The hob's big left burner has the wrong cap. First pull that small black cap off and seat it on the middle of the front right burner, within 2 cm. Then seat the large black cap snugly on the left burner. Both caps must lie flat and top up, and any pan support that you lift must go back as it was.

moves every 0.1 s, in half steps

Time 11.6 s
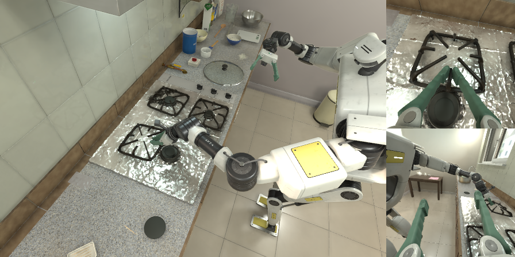C550 R604663485470507405407476527124e701681567 L463733421438575525537500593007e553660339

L466520514
L487532506
L500534498
L502524498
hold
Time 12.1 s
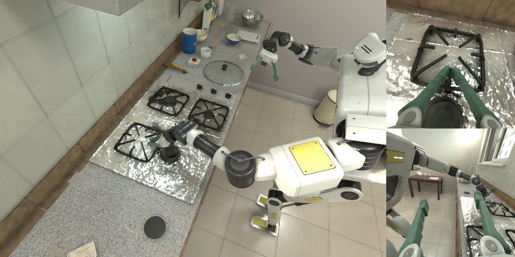C550 R604663485470507405407476527124e701681567 L460740422437573525537500593007e554664344

hold
hold
L502496500500500502500
hold
hold
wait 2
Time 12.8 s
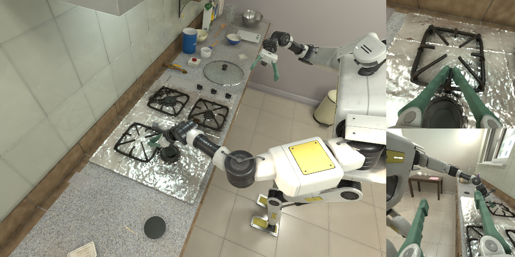C550 R604663485470507405407476527124e701681567 L460740422437573525537500593007e554664344

hold
hold
hold
L502498500500500500519
hold
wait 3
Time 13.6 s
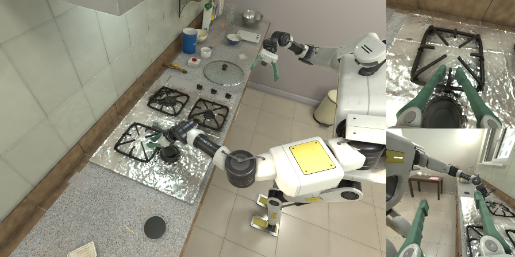C550 R604663485470507405407476527124e701681567 L460739422437573525537500593026e554663344

hold
L500498498
L498488500498500498500
L498472500
L503454505500500498500
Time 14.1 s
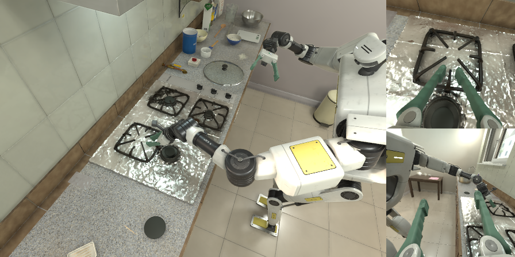C550 R604663485470507405407476527124e701681567 L460736422437574525537501593026e553662344

L515450508
L536462521
L558484536498500498500
L578498547
L589502556498500498500
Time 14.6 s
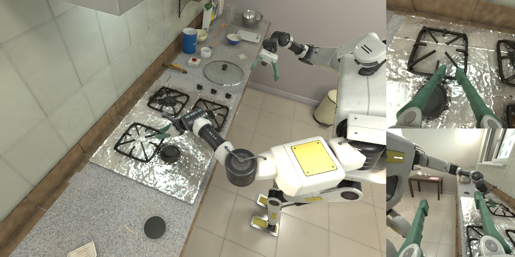C550 R604663485470507405407476527124e701681567 L474729431438575524537501593026e553660343

L595504559499500496500
L595502559
L595502557
L595504557499500496500
L593502559
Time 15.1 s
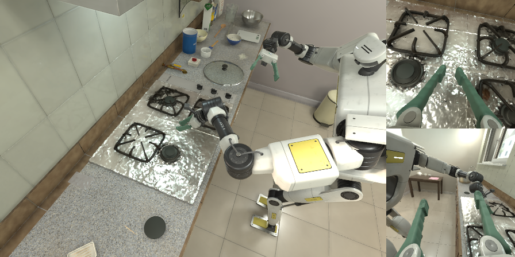C550 R604663485470507405407476527124e701681567 L500729446440576524537500593026e553664352

L593504559
L595504559498500498500e510508574
L595502559499500496500e507490582
L595502559e506466588
L595504557e509450594
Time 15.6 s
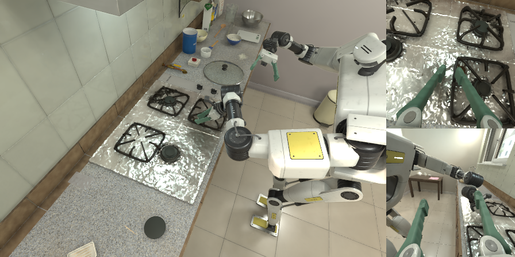C550 R604663485470507405407476527124e700681567 L523730461441577524537500593026e555664371

L595502557499500496500e515440599
L595504557497500495500e523440602
L593502557e532438605
L589500555499498496500e541438600
L575502544499498496500e541444584
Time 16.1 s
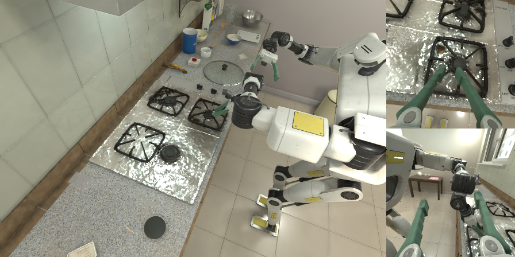C550 R604663485470507405407476527124e700681567 L550731477443579523537500593026e562648398

L556500534e536452563
L534502519e523468539
L517500510e511478520
hold
hold
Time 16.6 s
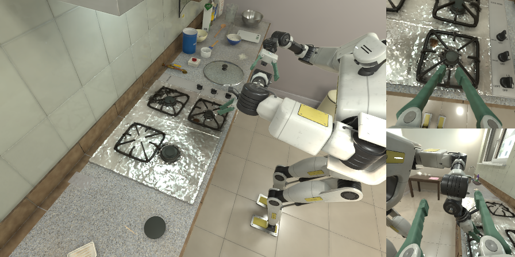C550 R604663485470507405407476527124e701681567 L557731481443579522537500593026e568640408

hold
hold
hold
L500508500
L500520498e503498505
L500532498e507492509
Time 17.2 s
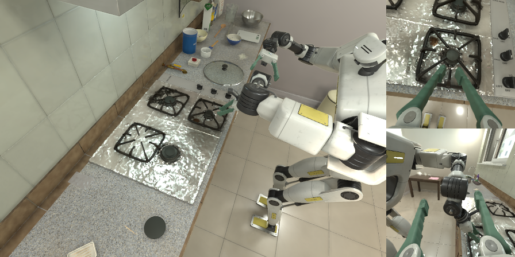C550 R604663485470507405407476527124e701681567 L557734481443579522537500593026e568640408

L500536500e510492514
L500530500e509494511
L500520500e507494509
hold
hold
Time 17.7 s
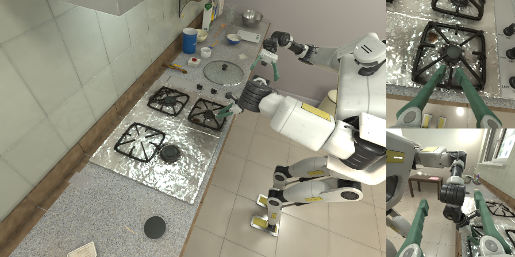C550 R604663485470507405407476527124e701681567 L557740481443579522537500593026e571638411

L500500500
L500500500500500498474
hold
hold
hold
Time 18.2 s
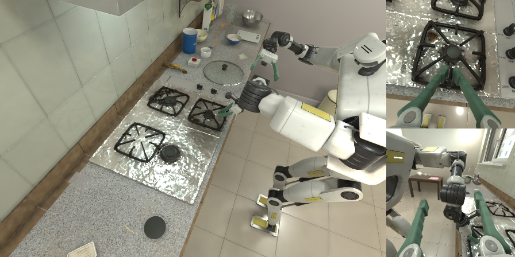C550 R604663485470507405407476527124e701681567 L557740481444580522537500593008e570638411

hold
hold
hold
hold
hold
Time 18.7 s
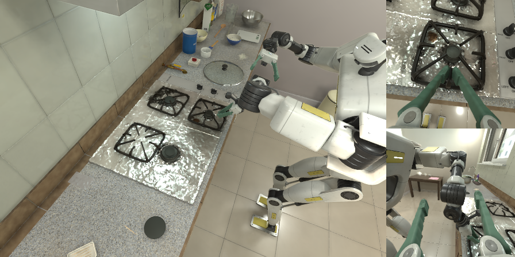C550 R604663485470507405407476527124e701681567 L557740481444580522537500593007e570638411

hold
L492490497
L482478496
L469462492
L464450485500500502500
L460454470
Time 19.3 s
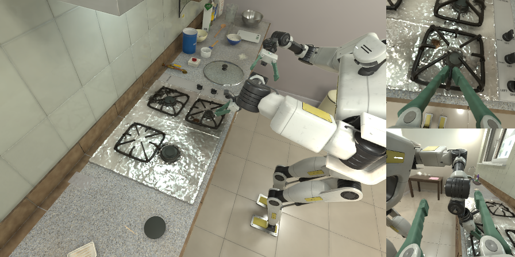C550 R604663485470507405407476527124e701681567 L552735480445580522537500593007e567634406

L462466454
L461482434
L463492418e463484428
L466496411e464484422
L466496411e468484421
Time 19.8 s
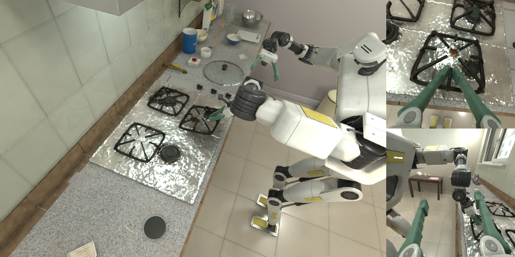C550 R604663485470507405407476527124e701681567 L541729461444580523538500593008e557628388

L469498417
L472502426
L485514446
L497528461
L509540477
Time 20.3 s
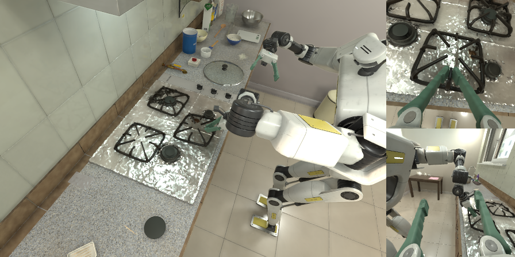C550 R604663485470507405407476527124e700681567 L536731445444579523538500592008e552629372

L512542485
L509534491
L507520493
L505508497
hold
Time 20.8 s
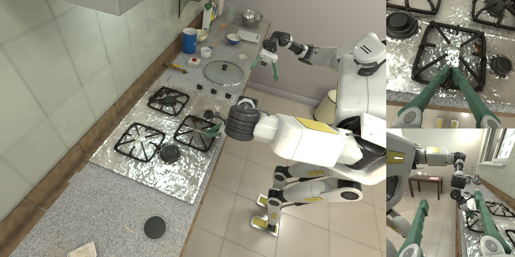C550 R604663485470507405407476527124e700681567 L537740442443579523537500593007e552635372

hold
hold
L500498500500500500500
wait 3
L502496500
hold
hold
L500496500
L500496500500500500518
L500500500
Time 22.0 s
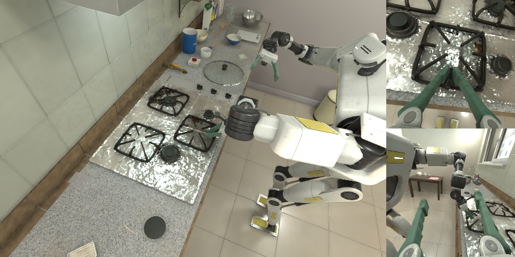C550 R604663485470507405407476527124e700681567 L538740442443579522537500593007e552635372

hold
hold
hold
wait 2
L500492500
L500480500500500498500
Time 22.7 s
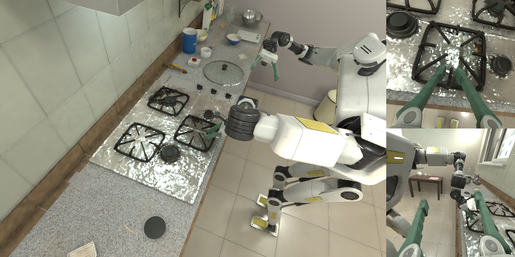C550 R604663485470507405407476527124e700681567 L538739442443579522537500593026e552634372

L496464499
L491450495500498500540
L476454485
L453472473
L429490460e492488428
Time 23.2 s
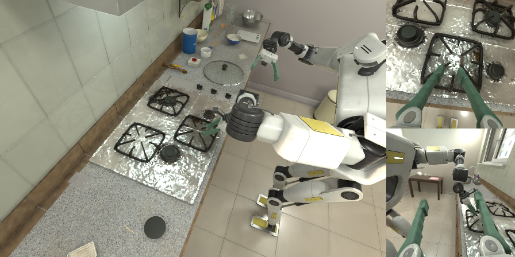C550 R604663485470507405407476527124e700681567 L532729439444580522537500593040e551628365

L410496449
L405500445
L405500445
L404500447502500502500e503500432
L402500446e504498438
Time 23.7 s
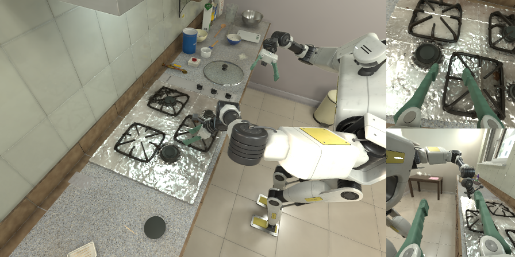C550 R604663485470507405407476527124e701681567 L510728426444580522536500593066e550627344

L406500447
L412502450500498502500
L429514460
L449528471
L470530482
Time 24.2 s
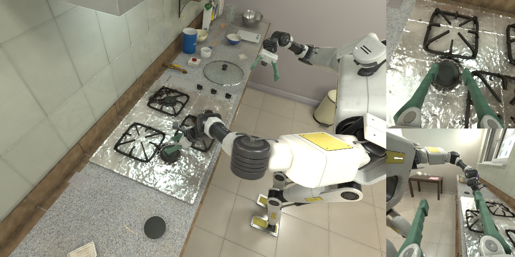C550 R604663485470507405407476527124e700681567 L486732413443579521536501593066e551631335

L487520492
L496510497
hold
hold
hold
hold
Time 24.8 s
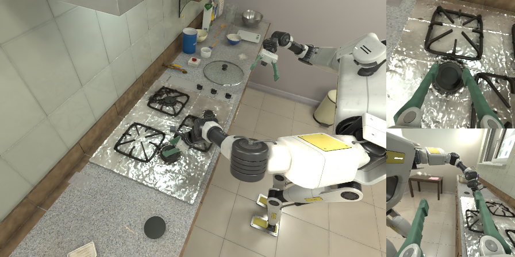C550 R604663485470507405407476527124e700681567 L484735412442579521536501593066e551633335

L500508500500500500489
L500516500
L500522500
L498522500
L500520500
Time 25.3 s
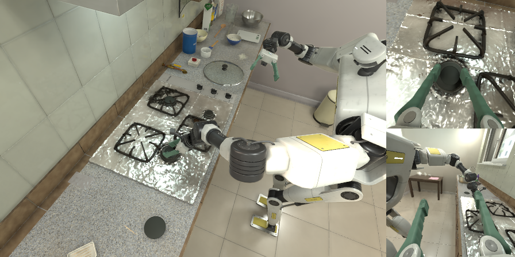C550 R604663485470507405407476527124e700681567 L484739412442579521535501593055e551635336

L500514500
L500508500
hold
hold
L500506500500500498492
hold
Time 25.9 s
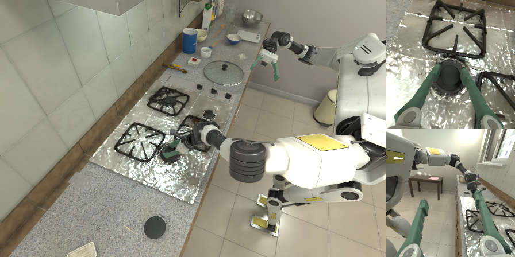C550 R604663485470507405407476527124e700681567 L484740412442579522535500594054e550636336

hold
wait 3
L498500500500500500496
L498500500500500500508
hold
hold
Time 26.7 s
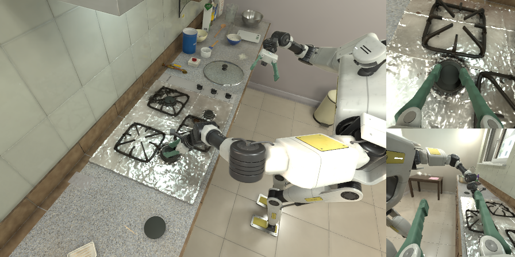C550 R604663485470507405407476527124e700681567 L484740412443579522536500593049e550636336

L500500500500500500517
hold
hold
hold
hold
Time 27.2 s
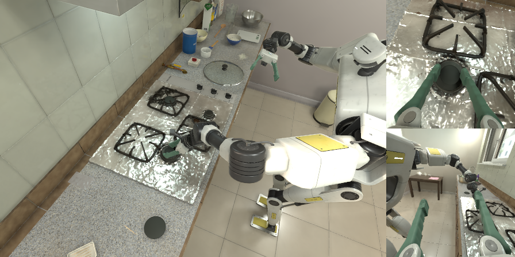C550 R604663485470507405407476527124e700681567 L484740412443579522535500594055e550636336

hold
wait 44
L500498502
L500492500
L500482500
L498470500
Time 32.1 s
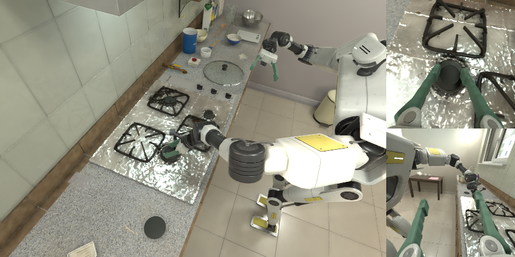C550 R603663485470507405407476527124e700681567 L484740412443579522535500594055e551636335

L500462500
L500458500
L500456500501500504500
hold
L500456500
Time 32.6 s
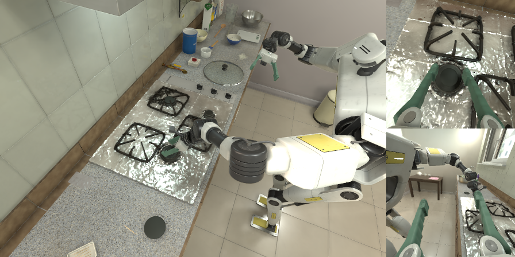C550 R604663485470507405407476527124e700681567 L484734412442578522535500594067e551634334

hold
hold
hold
hold
L500498498
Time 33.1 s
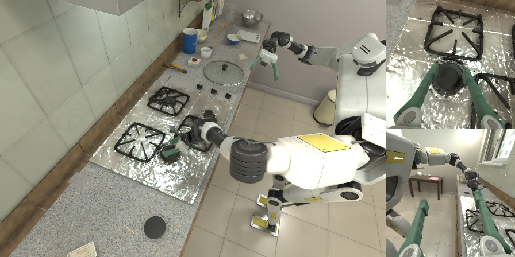C550 R604663485470507405407476527124e700681567 L484735412442579522535500594067e551633334

L500500500
hold
hold
hold
L500506500500500500488
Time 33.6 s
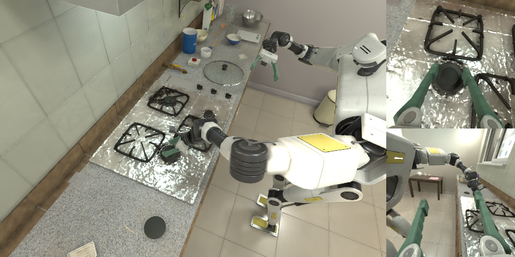C550 R604663485470507405407476527124e700681567 L484735412442579522535500594067e551634334

L500516500
L498524500
L498524502
L498518500
L500512500
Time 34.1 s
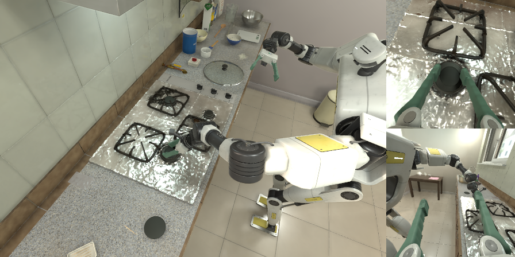C550 R604663485470507405407476527124e700681567 L483740412442579522535500594055e551637336

L500508498500500500494
hold
L500508498498500500493
hold
hold
hold
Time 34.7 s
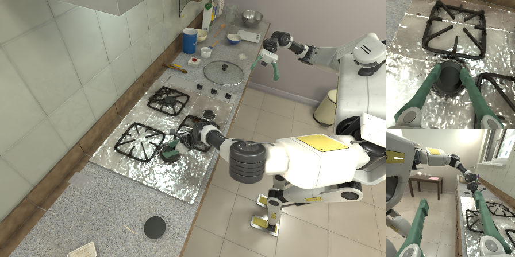C550 R604663485470507405407476527124e700681567 L484740412442578522535500594052e550637336

L500494498
L500476498
L501452504e501468496
L509440511500502500500e503460496
L522454529500506500500e501472508
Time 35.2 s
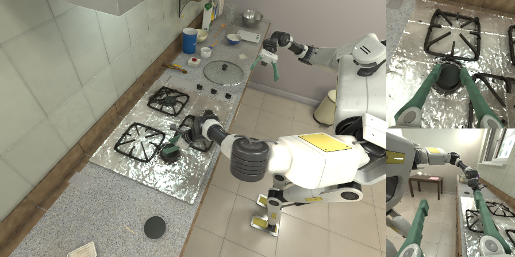C550 R604663485470507405407476527124e700681567 L484732413442579522536500593052e551632334

L533474551500508500500e497484520
L551496569500510498500e495496540
L559498583500512500500e495496552
L565498589500514500500e496498562
L568502592500516500500e496502560
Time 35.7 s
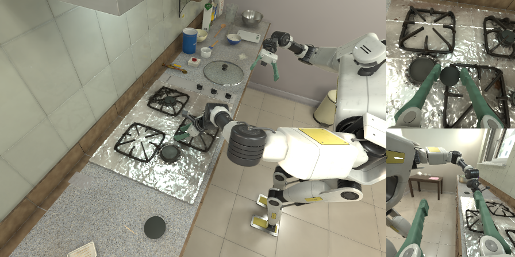C550 R604663485470507405407476527124e700681567 L500729434445579529547500588052e550629345

L566498592500516500500e499502564
L567498590500514500500e501500567
L567500590500514498500e504502571
L567502590500514498500e507504570
L565498589500514500500e510504572
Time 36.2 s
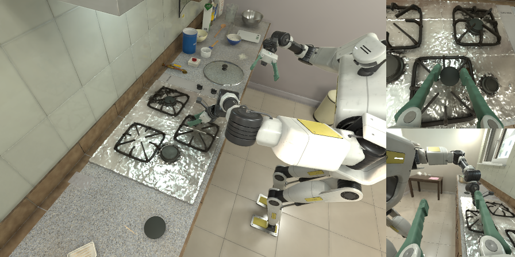C550 R604663485470507405407476527124e700681567 L518729459450579536558500581052e550630364

L567502588500514500500e512506572
L567500590502516500500e515506569
L565498589502516500500e519506569
L561504583500514500500e523508572
L555512572500510500500
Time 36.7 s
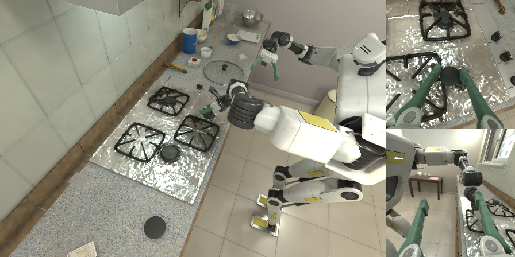C550 R604663485470507405407476527124e700681567 L533729480455579541568500574052e555632383

L541524554500508500500
L527532536
L514528518
L505516507
L502506502
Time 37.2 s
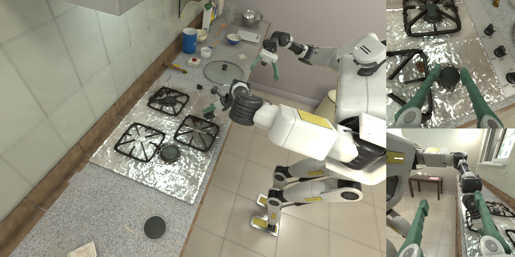C550 R604663485470507405407476527124e700681567 L540736489456579543570500571052e558637392

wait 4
L500498498
hold
hold
hold
L500508500
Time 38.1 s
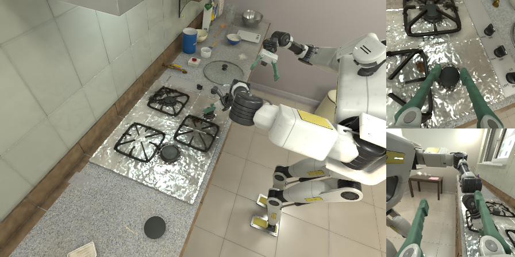C550 R604663485470507405407476527124e700681567 L540736489456579543570500571052e558637392

L500516500
L500520500
L500520500
L500518500
L500514500
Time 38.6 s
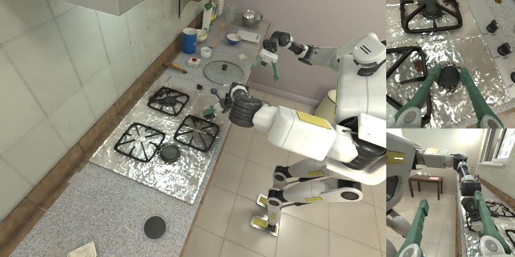C550 R604663485470507405407476527124e700681567 L540740489456579543570500571052e559640392

hold
hold
hold
L498502502500500500500
hold
hold
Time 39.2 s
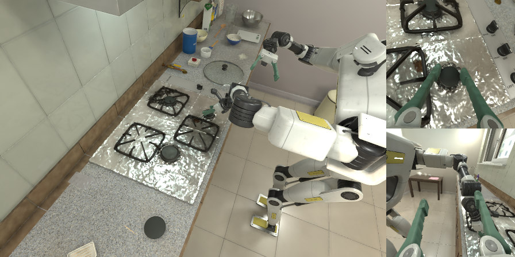C550 R604663485470507405407476527124e700681567 L540740489456579543570500571052e559640392

hold
L500500500
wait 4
L500500500500500500515
hold
hold
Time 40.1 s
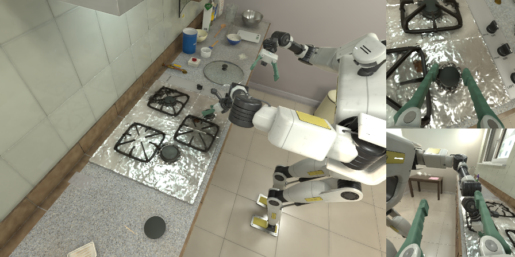C550 R604663485470507405407476527124e700681567 L540740489456579543570500571067e559640392

hold
L500496500
L502486498
L503470496
L501450494
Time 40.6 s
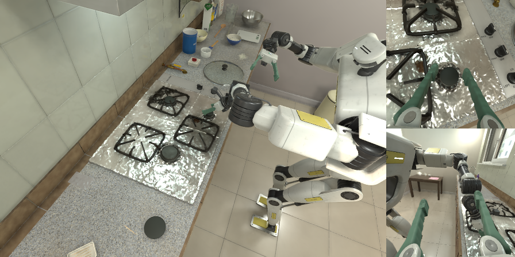C550 R604663485470507405407476527124e700681567 L540737489456579543570500571067e558638391

L500450484498496500460
L499464466498492500460
L496486439500486500460
L493498416500482500463e484488457
L493504402498478498500e484490453
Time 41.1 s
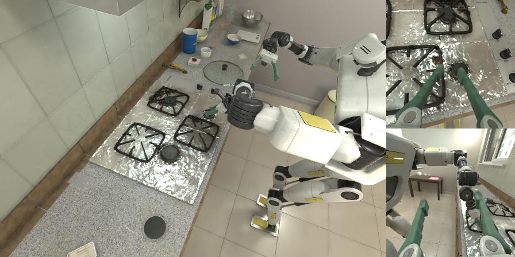C550 R604663485470507405407476527124e700681567 L539729474452579538562500579030e555632384

L492504396498476498500e484492451
L492506394498476500500e486496452
L494510394498478500500e488498452
L494504408498480500500
L496506427498482498500
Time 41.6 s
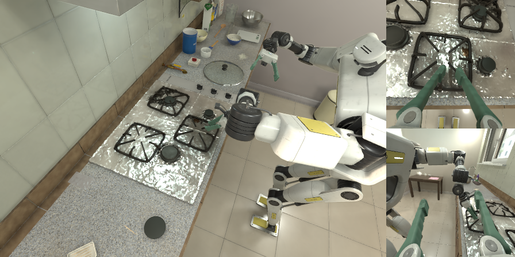C550 R604663485470507405407476527124e701681567 L538730447446579527545500589026e551631370

L496502453498488500500
L497502475498494500500
L499502490
hold
hold
hold
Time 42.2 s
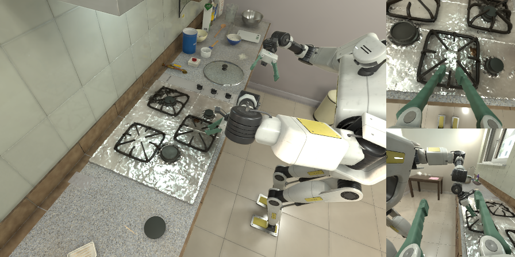C550 R604663485470507405407476527124e700681567 L537731442445580525541500591026e551631367

hold
hold
L500500502
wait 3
L502510500
L502520502
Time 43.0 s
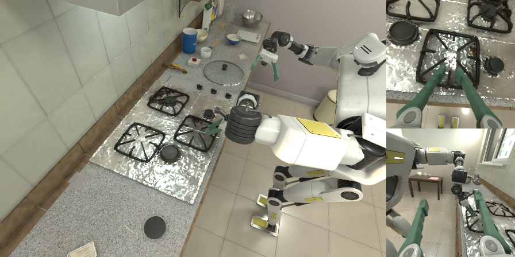C550 R604663485470507405407476527124e700681567 L537732442445580525541500591026e551632367

L500532502
L500538500
L500532500
L500520500
L500510500
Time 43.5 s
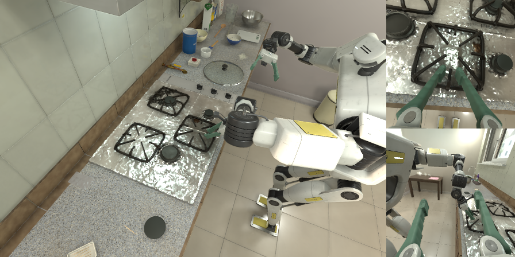C550 R604663485470507405407476527124e700681567 L537739442445580524541500591026e551638368

hold
hold
L500500500500500500474
hold
hold
hold
